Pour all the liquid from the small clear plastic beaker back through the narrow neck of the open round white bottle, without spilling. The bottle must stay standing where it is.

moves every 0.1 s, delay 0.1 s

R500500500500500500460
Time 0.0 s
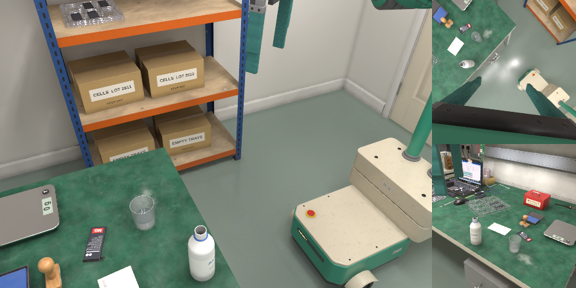C539 R525580421496600502549501587128e618530389

R497502500500499500500
R493506499500497501500
R486512497500494502500
R479518495500490502500
R471525494500486503500
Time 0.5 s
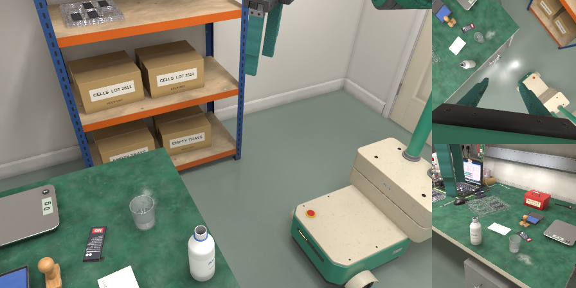C539 R522583420494600501545501589088e616531388

R467530493499484504500
R465532492499483505500
R464532492499483505500
R465531492499483505500
R466531492499483505500
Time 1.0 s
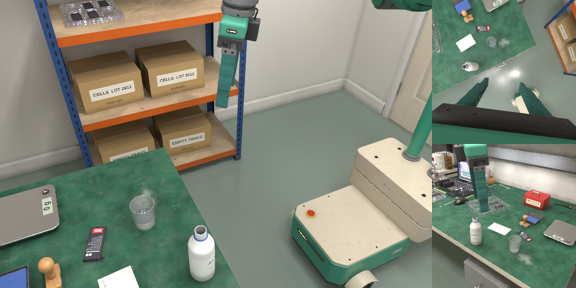C539 R502601416487599497513504599088e605537388

R467532492499482505500
R467532492499482505500
R468532492499483506500
R469531492499483506500
R470532491499482505500
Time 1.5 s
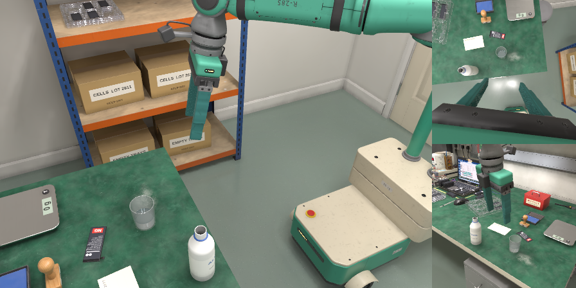C539 R485619411481598491480505598088e592546388

R470532491499482505500
R471532491499483505500e478524505
R473532491499483505500
R475534491499483505500
R476534491499483505500
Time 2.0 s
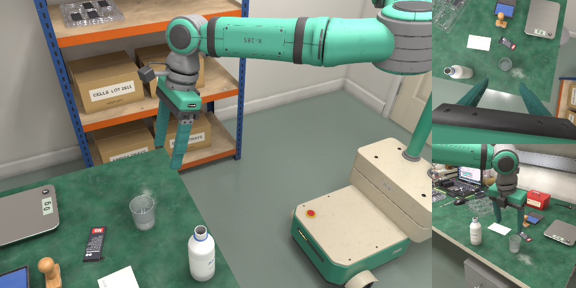C539 R469637406477596483448503586088e579557391

R479533491499484504500
R483529492499487504500
R489523493499491503500
R493516495499495502500
R496510497500498501500
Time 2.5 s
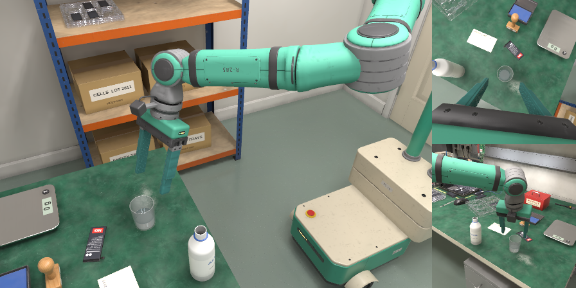C539 R460652401477594476429500571088e570568395

R498504499500499501500
R499501499
hold
hold
R500501500
R499505499
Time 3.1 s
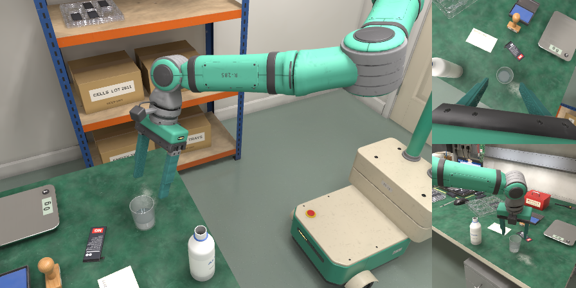C539 R459654401476594475428500570088e569570396

R497510498
R495519496
R493527495
R491530493
R492530493
